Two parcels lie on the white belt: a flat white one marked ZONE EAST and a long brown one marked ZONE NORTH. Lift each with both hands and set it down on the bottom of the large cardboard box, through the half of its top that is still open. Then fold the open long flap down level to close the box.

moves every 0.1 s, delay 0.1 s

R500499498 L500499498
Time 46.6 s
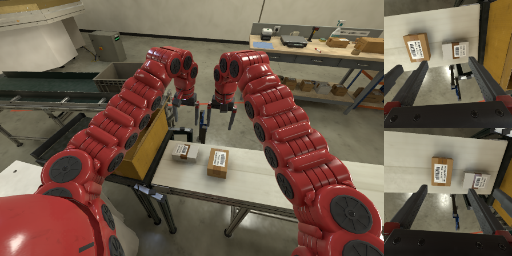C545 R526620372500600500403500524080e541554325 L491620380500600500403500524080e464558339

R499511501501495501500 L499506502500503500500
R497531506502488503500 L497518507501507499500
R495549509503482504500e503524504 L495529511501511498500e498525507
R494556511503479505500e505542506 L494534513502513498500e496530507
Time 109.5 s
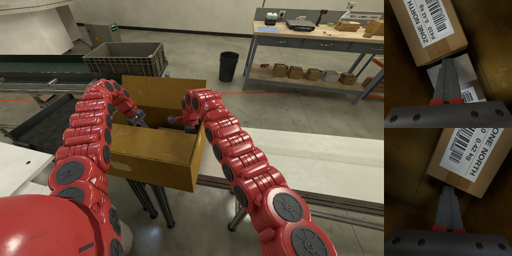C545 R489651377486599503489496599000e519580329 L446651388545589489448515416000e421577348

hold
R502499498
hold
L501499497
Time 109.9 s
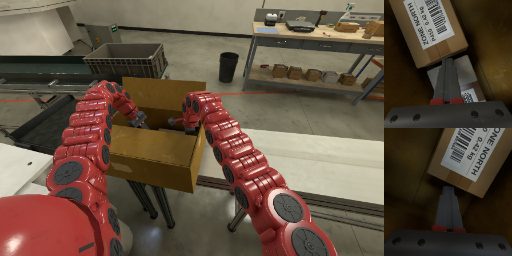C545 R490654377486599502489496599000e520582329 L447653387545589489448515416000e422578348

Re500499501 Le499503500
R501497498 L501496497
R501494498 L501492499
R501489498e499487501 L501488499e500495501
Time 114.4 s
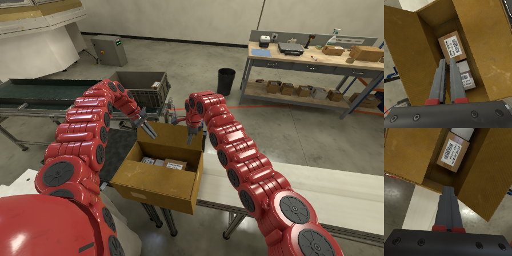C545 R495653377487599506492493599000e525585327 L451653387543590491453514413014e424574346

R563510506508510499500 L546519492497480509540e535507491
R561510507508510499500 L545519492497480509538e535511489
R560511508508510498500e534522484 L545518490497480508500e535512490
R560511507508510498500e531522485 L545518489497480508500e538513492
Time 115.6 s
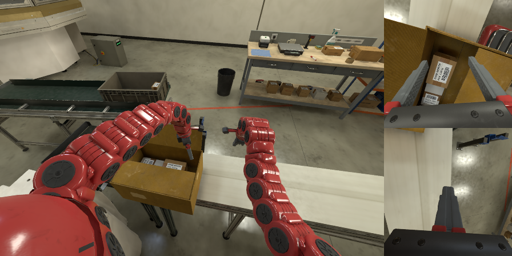C545 R557667387500593537526465590000e552611312 L497673377515599499520496402080e465580339

R552514506508510498500 L528537488498486507500e544521507
R552514506508510498500 L519545492499489505500e535528509
R551512507509510497500 L510547494499493503500
R548512506509510498500 L503543496500496502500
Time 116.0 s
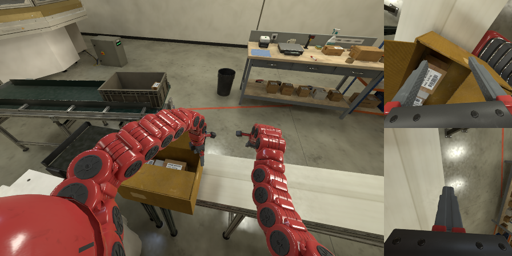C545 R574672389507590544535457583000e559617311 L507682374508600499537496407080e480587340

R545511506509510497500 L500534498
R541510505509510498500 L499528499
R530507504507508498500 L499519500
R516503501 L498510500
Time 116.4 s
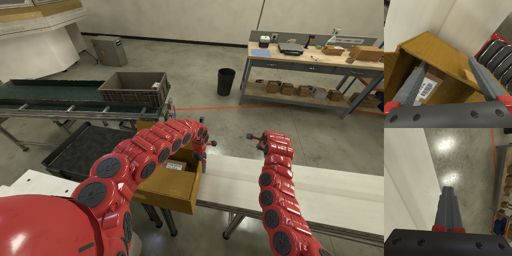C545 R593677392516584552544447573000e566623309 L509699372505600498541496409080e484598342

hold
hold
hold
hold
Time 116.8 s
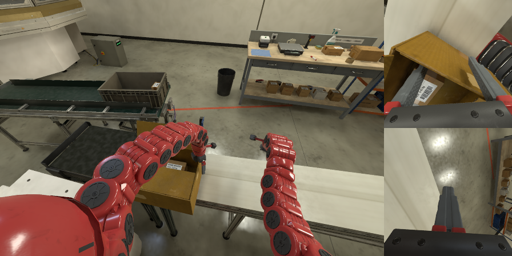C545 R598679392519582554546444569000e568624308 L508702373505600498541496409080e484600342

hold
R499499500
R498499501 L499498500
L498498501
R498498500501500500500
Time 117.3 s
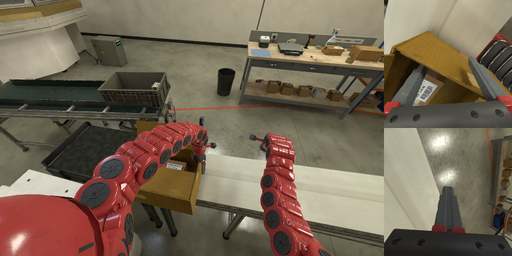C545 R597679393519582554546444569000e568624308 L508702373505600498541496409080e484600342

hold
hold
hold
L500499498500506500500
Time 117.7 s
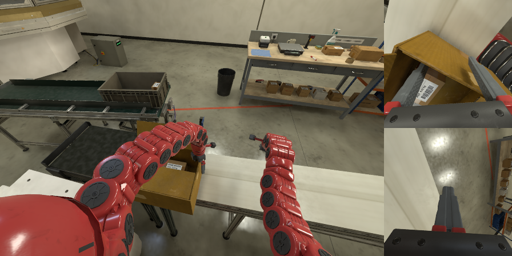C545 R597679393519582555546444568000e567625308 L508702373505600498541496409080e484600342

L500499498501511499500
L500499499501514499500
L499498499501515499500
L500498499501515500500
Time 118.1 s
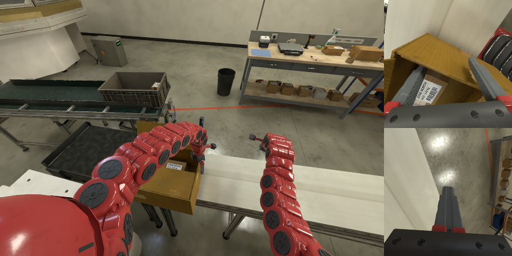C545 R597679393519582555546444568000e567625308 L508702373506600499530497405080e483600342

L499498498501516500500
L500499498501515500500
L499499499501515499500
L496499501501515499500
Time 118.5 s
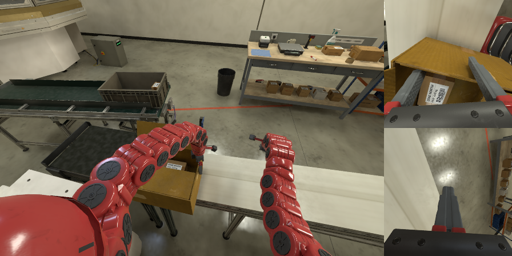C545 R597679393519582555546444568000e567625308 L508702373505600499511498401080e482601342

L491499504501515499500
L485499503501516500500
L481499501501516500500
L479499498501516500500
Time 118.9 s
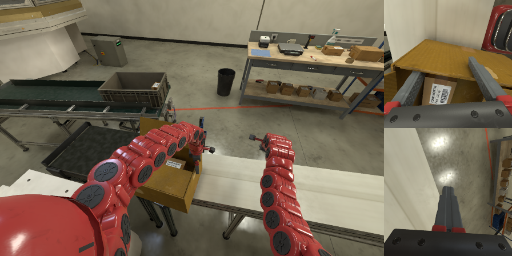C545 R597679393519582555546444568000e567625308 L505702374506600498495499400080e479602342

L478500496501515500500
L476500494501516500500
L474500492502516500500
L470500491502517500500
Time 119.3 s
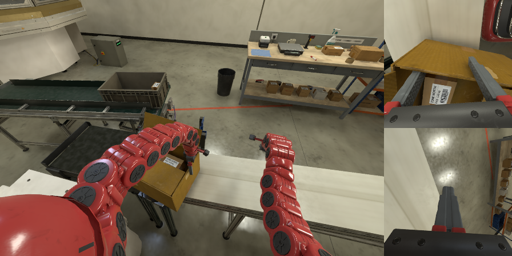C545 R597679393519582555546444568000e567625308 L497702373506600498479499402080e474601342

L468500491502517500500e480495496
L466500492502518500500e481492497
L466501491501518500500e483492499
L464501490501518500500e481493498
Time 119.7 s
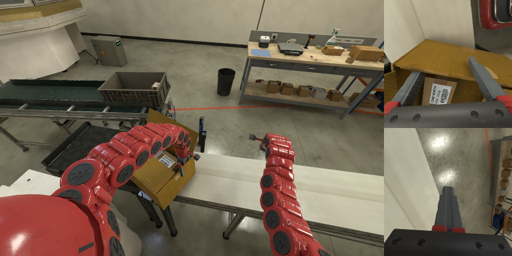C545 R597678393519582555546444568000e568625308 L487703370506600498461501408080e467599340

L463501492501517500500e477496496
L462501491502517500500
L461501492502517500500e474499494
L460501492501518500500e475499497
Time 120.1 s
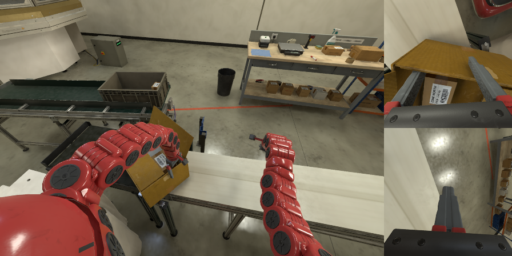C545 R597678393519582555546444568000e567625308 L473704367505600499445502416080e459596338

L459501494501518500500e474499499
L460501495502518500500e473501497
L459501495502517500500e472501497
L459501495501517500500e471501497
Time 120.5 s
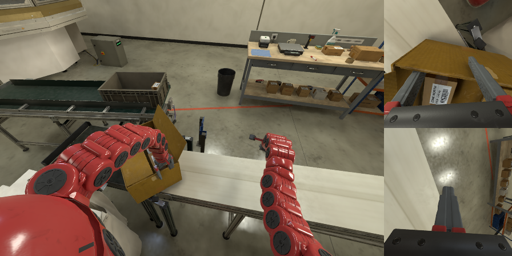C545 R597679393519582555546444568000e568625308 L460705365505600499430503428080e450596336

L459501496501517500500e468504496
L460501497501517501500
L460501498502518501500
L459501498502517501500
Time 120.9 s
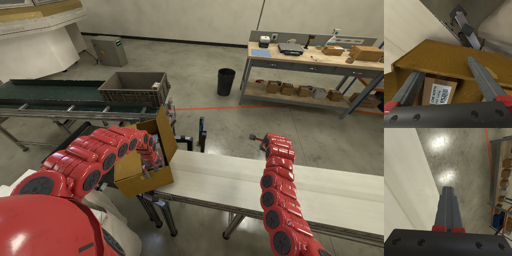C545 R597678393519582555546444568000e568625308 L446706364505600498418503443080e440597335

L459501499501517501500
L459501501501517501500
L460500502501517501500
L461500502501517501500
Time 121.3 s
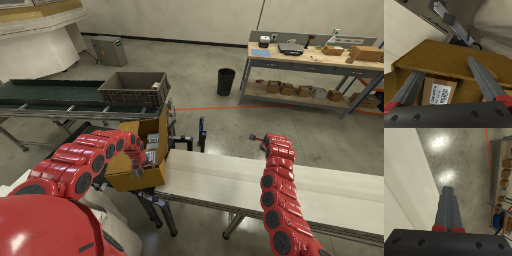C545 R597678393519582555546444568000e568625308 L431707364505600499409504459080e428599333

L462499502501517501500
L465499502501516501500
L469499502501514500500
L473498502501512500500
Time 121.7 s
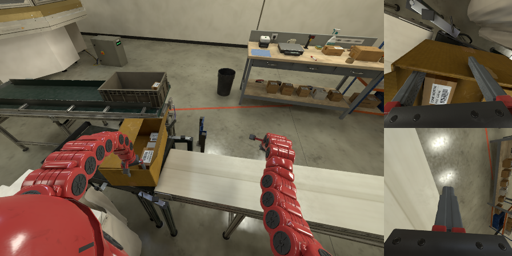C545 R597678393519582555546444568000e568625308 L418707365505600499403504477080e418601332

L476498502501512501500
L478498503501511501500
L480498504501511501500
L481498504501511501500
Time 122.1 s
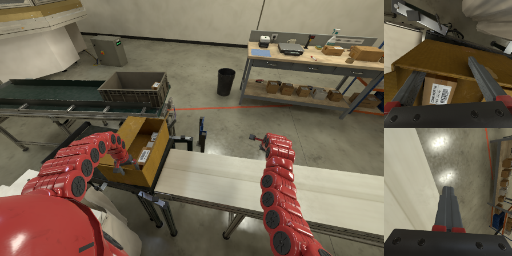C545 R597678393519582555546444568000e568625308 L409708367505600498401505489080e411604330

L482498503501511501500
L488498502501509501500
hold
hold
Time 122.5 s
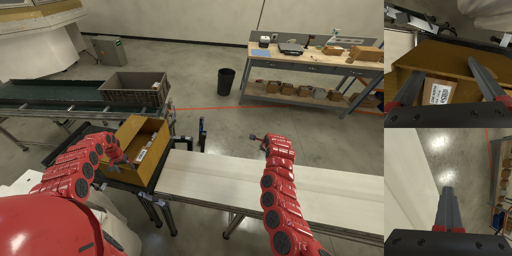C545 R597678393519582555546444568000e568625308 L402708368505600498400505497080e408608330

hold
hold
L502497498500496501500
L502497498500489501500e503500500
L502498498500482501500
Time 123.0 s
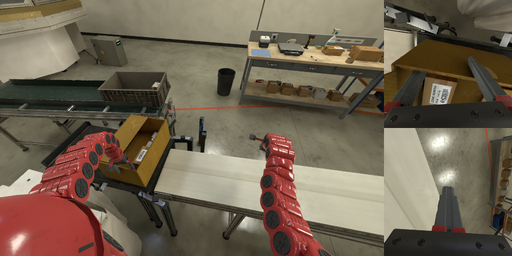C545 R597678393519582555546444568000e568625308 L402708368505600499400505496080e408608330

L501497498499481501500
L501486499499487500500
L501472500500494500500
L500456501501499500500
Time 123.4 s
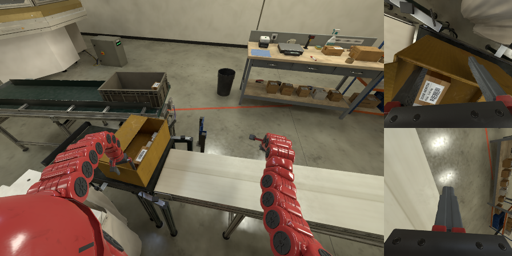C545 R597679393519582555546444568000e568625308 L403707368504600499403504475080e408606330

L502446504502501500500
L507444513503502500500
L514448523504503500460
L520454534505504500460e512484508
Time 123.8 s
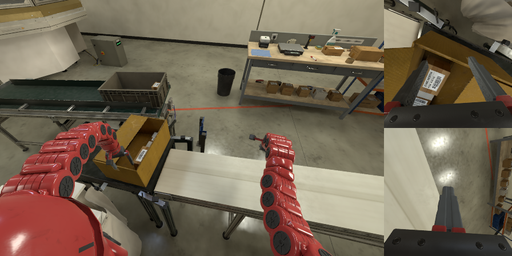C545 R597678393519582555546444568000e568625308 L403691370504600501403504475080e408592329

L523459541506504500460
L526461543506504500460
L528462541506504500460
L533462537507505500460
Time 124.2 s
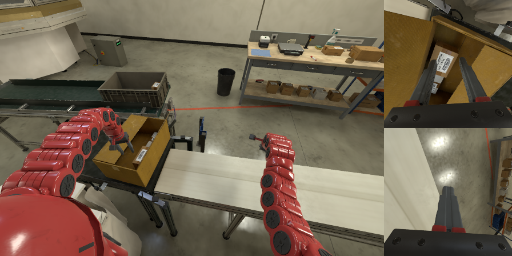C545 R597678393519582555546444568000e568624308 L410675383503600507402504479040e413586332

L538463532508505500500
Re502499502 L543464529509506500500e524496506
Re502499501 L547468525509506500500e526503504
Re502499501 L550473524509506500500e529505505
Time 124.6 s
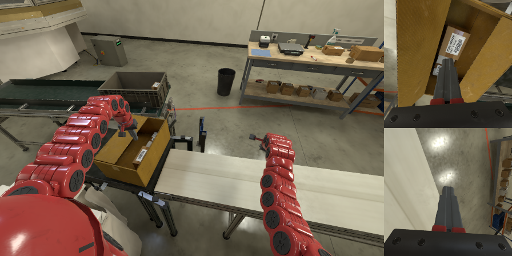C545 R597678393519582555546444568000e568625308 L422663395503599516401505486000e420582336

L553480524510506501500
L557488523510506501500
L560498520510506501500
L558510518511507500500
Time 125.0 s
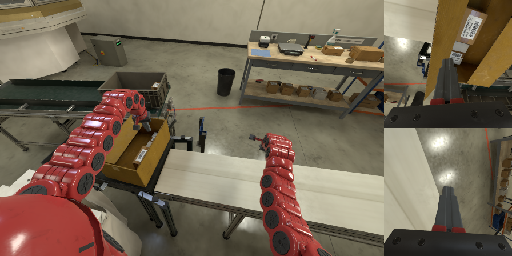C545 R597679393519582555546444568000e568625308 L440656404503596526400505494000e431583337

L548522517512507501500
L531534514510506500500
Re503498502 L515541509507504500500e514517508
L500538506504502500500
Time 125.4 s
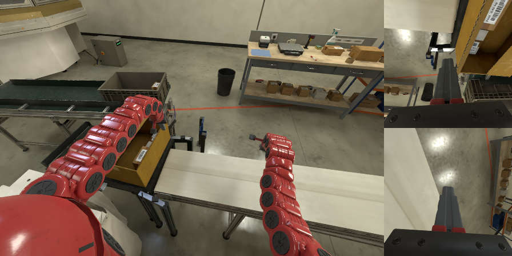C545 R597679393519582555546444568000e567625308 L458663411505593537400505503000e441587338

L495531502503502500500
L493518501
hold
hold
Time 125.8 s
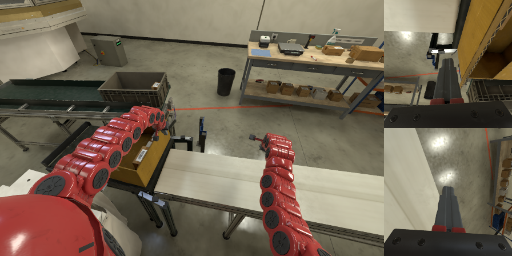C545 R597679393519582555546444568000e568625308 L458675413507591540400505505000e442592340

hold
hold
hold
hold
L501498499
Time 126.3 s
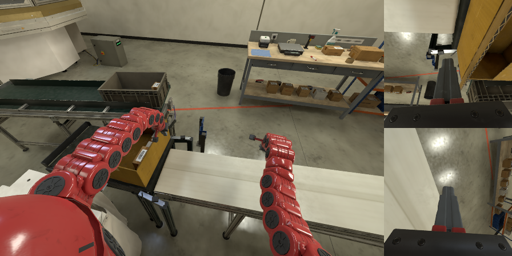C545 R597679393519582555546444568000e568625308 L457675413506591541400505505000e442592340

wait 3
L494495500
L486491502
L475484505502498500500
L467479507504496500500
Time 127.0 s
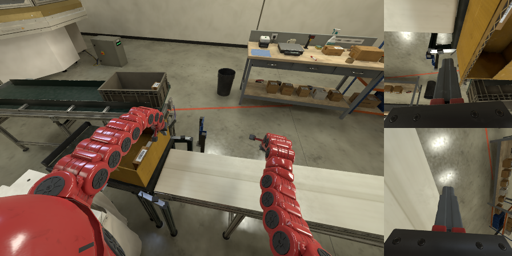C545 R597679393519582555546444568000e567625308 L456674413506591541400505505000e441592340

L460479508505495500500
L456482510505495500500
L455488511506494500500
L453494512506494501500
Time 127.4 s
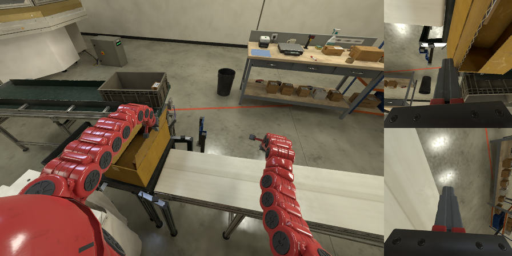C545 R597679393519582555546444568000e568625308 L443668417504589545400505501000e433589338

L454502511507494501500
L455508510507494501500
L457516509507493501500
L461521509507493501500
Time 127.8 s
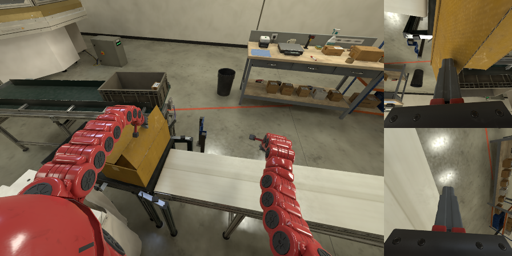C545 R597679393519582555546444568000e568625308 L426668421500585552400504494000e425592338

L465527508507493501500
L469532506507493501500
L475534504507494502500
L481534502506494502500
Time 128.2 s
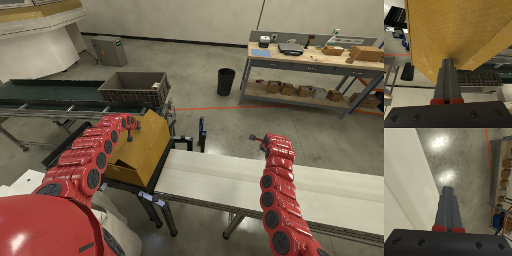C545 R597679393519582555546444568000e568625308 L414675425496581558401505487000e420601339

L487529501506495502500
L493526499505496502500
L496521499504496502500
L499518500504497501500
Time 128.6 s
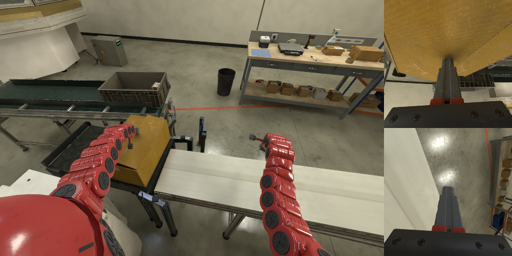C545 R597679393519582555546444568000e568625308 L407689426491577563402504480000e421613338

L499513499
hold
hold
hold
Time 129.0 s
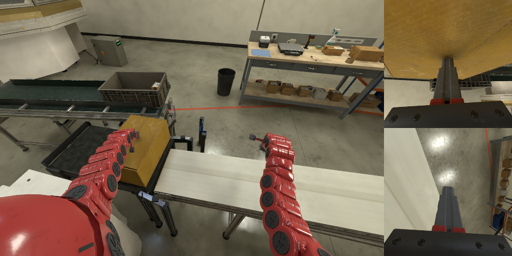C545 R597679393519582555546444568000e568625308 L406694427488575565403504478000e422620337

hold
hold
L502498497
L503497496
hold
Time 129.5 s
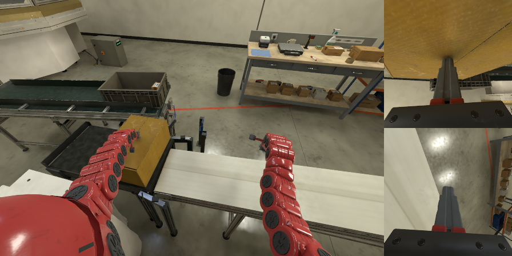C545 R597679393519582555546444568000e568625308 L407694427488575565403504478000e423620337

hold
hold
hold
R500499498500500500540 L501484498e500500495
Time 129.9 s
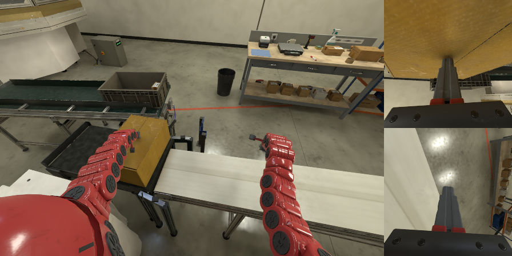C545 R597679393519582555546444568000e568625308 L407694426488575565403504478000e423619337

R500499498500500500540 L503469497499500500540
R500498498500500500540 L511455494497501500540
R500498498500500500540 L521451489494502500540
R501499499500500500540 L527450487492503500540
